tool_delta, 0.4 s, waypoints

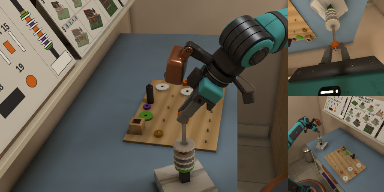R 60 488 709, -56 82 10, -16 0 -99, 26. Camera 1564, -4 52 85, 100 7 0

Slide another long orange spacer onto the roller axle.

R530500542500500500474
